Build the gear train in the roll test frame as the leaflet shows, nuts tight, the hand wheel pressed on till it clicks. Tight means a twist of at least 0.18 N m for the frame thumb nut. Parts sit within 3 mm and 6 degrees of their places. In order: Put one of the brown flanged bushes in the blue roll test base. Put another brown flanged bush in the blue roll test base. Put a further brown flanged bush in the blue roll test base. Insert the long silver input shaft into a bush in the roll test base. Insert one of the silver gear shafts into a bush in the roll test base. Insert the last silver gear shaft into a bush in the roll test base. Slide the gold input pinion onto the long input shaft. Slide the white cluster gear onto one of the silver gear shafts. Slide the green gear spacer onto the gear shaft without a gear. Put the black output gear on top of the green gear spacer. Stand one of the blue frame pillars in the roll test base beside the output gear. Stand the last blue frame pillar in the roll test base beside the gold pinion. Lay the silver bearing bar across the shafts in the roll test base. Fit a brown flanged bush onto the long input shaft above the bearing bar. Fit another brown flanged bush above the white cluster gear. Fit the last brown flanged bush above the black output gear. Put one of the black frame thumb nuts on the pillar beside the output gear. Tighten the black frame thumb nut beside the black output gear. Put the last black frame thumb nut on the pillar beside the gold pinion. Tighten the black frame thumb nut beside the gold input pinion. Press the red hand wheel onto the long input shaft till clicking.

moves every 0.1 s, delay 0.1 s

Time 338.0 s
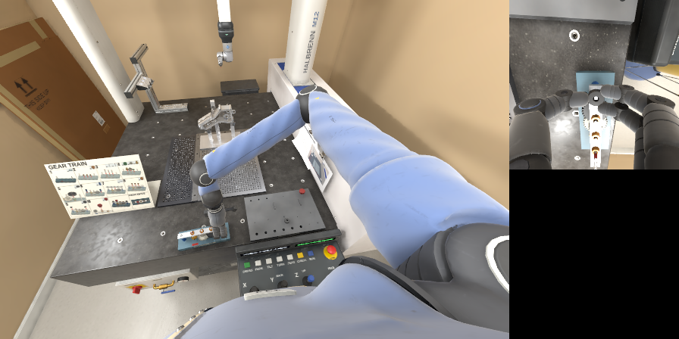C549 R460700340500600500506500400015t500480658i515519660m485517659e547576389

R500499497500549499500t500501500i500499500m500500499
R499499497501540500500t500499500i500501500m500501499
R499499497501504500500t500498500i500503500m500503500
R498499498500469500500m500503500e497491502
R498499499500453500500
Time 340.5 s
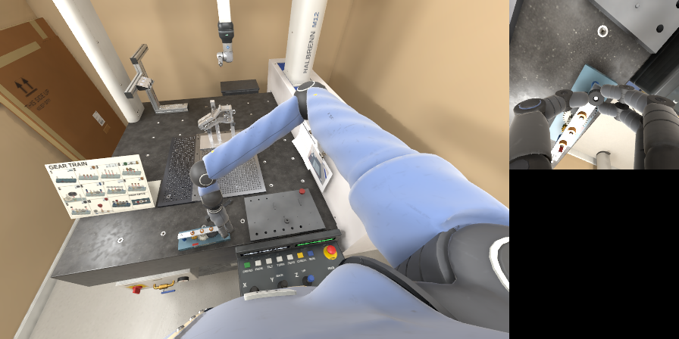C548 R460700340500600500557500418016t500480658i515519660m485517659e544573389

R500499498500549499500
R500499498500549499500t500501499e506512498
R500499498500549500500
R500499497501549500500t500501500i500500501m500499500
R500499497500540500500t500499500i500502500m500501500e505509498
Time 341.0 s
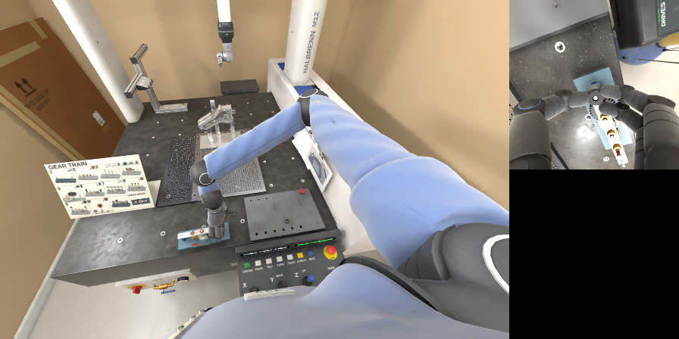C549 R461700340500600500471500404017t500479658i515519660m485518660e548579388

R499499498500504500500t500498500i500503500m500503500
R498499498500469500500
R498499499501454500500
R498499499501451500500t500499500e495487502
R499499499500451500500
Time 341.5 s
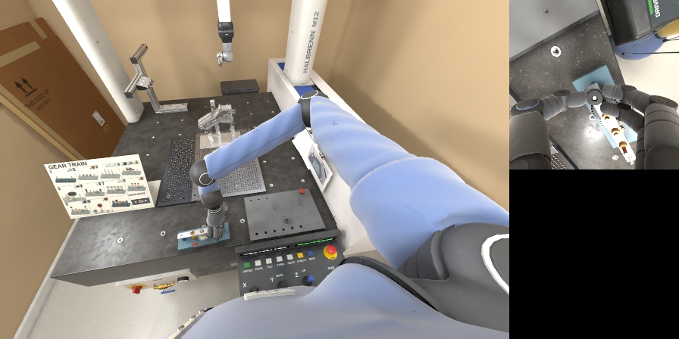C549 R460700340500600500477500403022t500477659i515522660m485521660e548579388

R499499499500451500500
R499499499500452500500e494489501
R498498498500451500500m500501500
R499499498501451500500t500504500i500497500m500497501
R499499498501451500500t500503499i500498500m500499500e493487501
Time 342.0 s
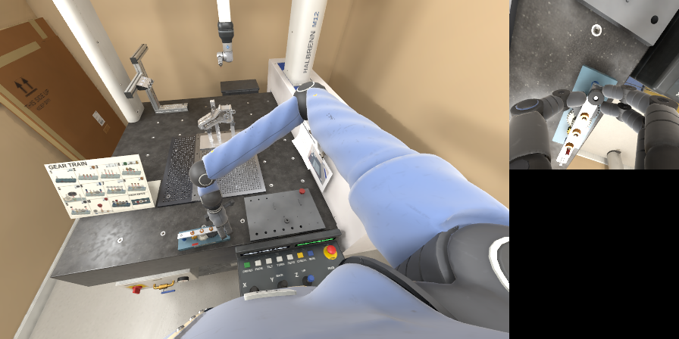C549 R460700339500600500563500422023t500476659i515522660m485521660e544572389

R499499497500451500500t500503500i500498500m500498500
R499498499500476500500t500501499i500498499m500499499
R500499499500515500500t500504498i500496498m500497498
R500499500500541500500t500505497i500495497m500495498e510510500
R500499500500549500500i500495498
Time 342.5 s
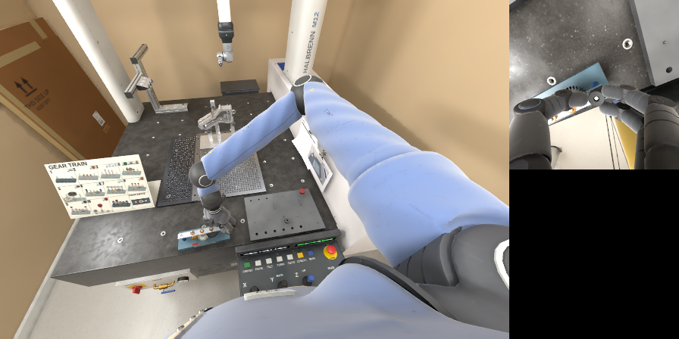C548 R460700339500600500592500460017t500480658i515520660m485519659e542569390

R500499499500550500500t500505498i500495498m500496499
R500499498500550500500e509514498
R500498499500549500500i500496499m500498500
R500498498500548500500t500503499i500497499m500499500
R500499498500548500500e507511498
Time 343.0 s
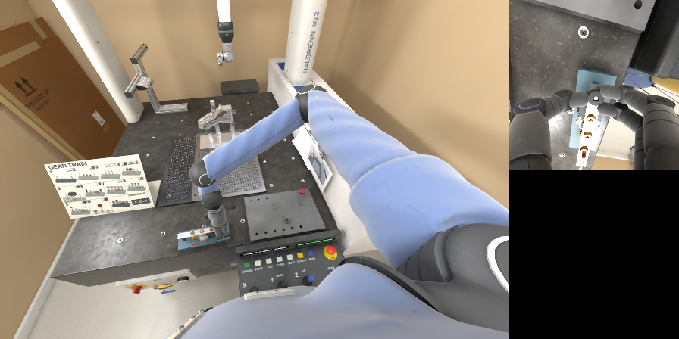C549 R460700340500600500524500403015t500481658i515519660m485516659e546576389

R500499498500549500500t500502499i500499499m500500499
R500499497500549500500t500501500i500500499m500500499
R500499497500540500500t500499500i500501500m500501500
R499499497500504500500t500498499i500503500m500503500e500499500
R498499498500470499500t500498499
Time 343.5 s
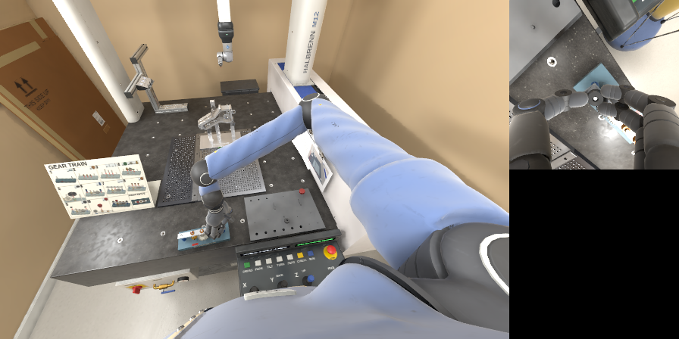C549 R461700340500600500443500418017t500479659i515519660m485517659e550582388

R498499498501454500500
R498499499500450500500
R499499499500450500500e496487502
R499498499500451500500
R499498499501451500500m500501500
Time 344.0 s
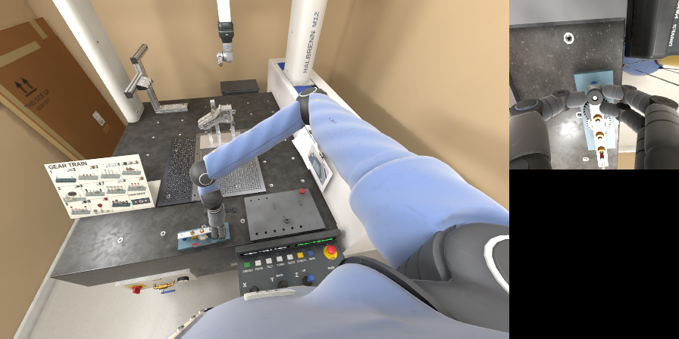C548 R460700339500600500513500401022t500477658i515522660m485520659e546576389

R498499498500451500500t500500501m500502501
R498499498500451500500t500504501i500497500m500498501e493487501
R499499498500452500500t500503500i500499500m500499501
R499499498500452500500t500502500i500498500
R500499499500477500500t500502499i500498499m500499499
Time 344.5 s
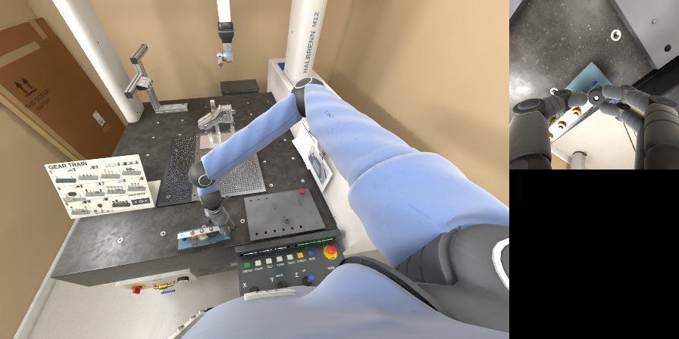C548 R460701339500600500587500450019t500479658i515521660m485519660e542569390

R500498499500515500500t500504497i500496498m500497498
R500499499500541500500t500505497i500495498m500496498e508510499
R500499500500549500500
R500499499500549500500
R500499498500549500500t500504499i500496499m500497499
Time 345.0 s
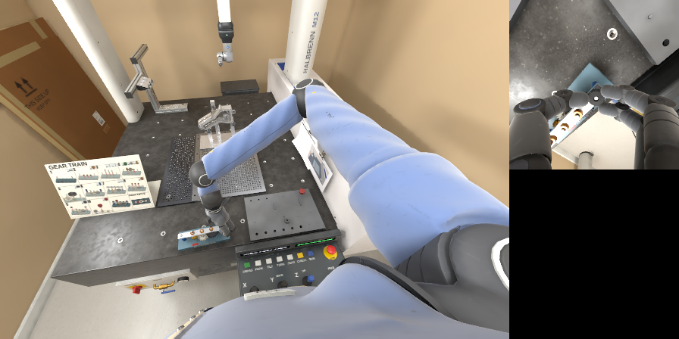C549 R460701339500600500571500430015t500481657i515519659m485518659e544571389

R500499499500549500500i500497499e509510499
R500499498501549500500
R500499498501548500500t500503499i500498499
R500499497500548500500t500502500i500499500m500499500
R500499497500549500500t500501500i500499500m500500499
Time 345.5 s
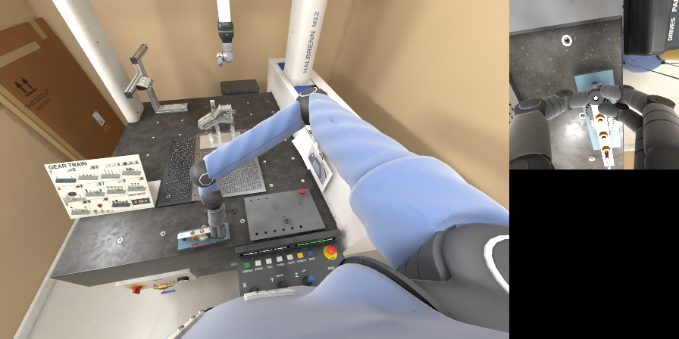C549 R461700340500600500489500401015t500481658i515519659m485517659e547578388

R500499497500540500500t500499500i500501500m500502500e505509498
R499499497500504500500t500498499i500503500m500503500
R498499498500469500500m500502500
R498499499500454499500i500502500
R498499499501451499500e493486503
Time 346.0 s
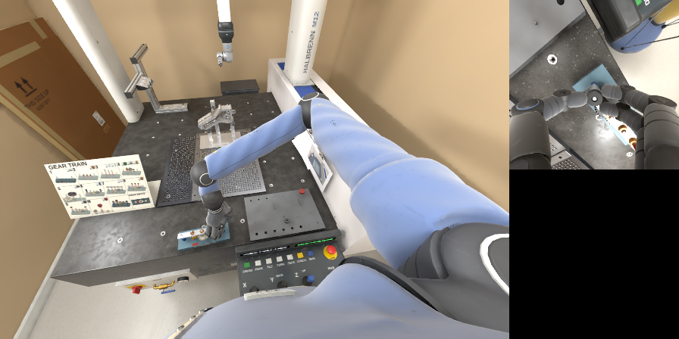C549 R461700339500600500460500408020t500477658i515521660m485520659e549580388

R498499499500451500500
R498499499500451500500
R499499499500452500500e496487502
R499498498500451500500
R499498498500451500500t500503501i500497500m500498501
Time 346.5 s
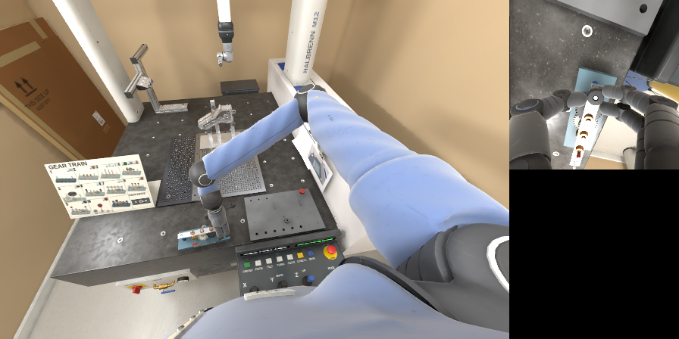C549 R460701339500600500548500412021t500478657i515521660m485520659e544574389

R499499498500451500500t500503500i500498500m500499501
R499499498500452500500t500506498i500495498m500496499e494487501
R499499498500477500500t500508496i500493497m500495497
R499499499500516500500t500506497i500495498
R500499499500541500500t500504498i500495498m500496498
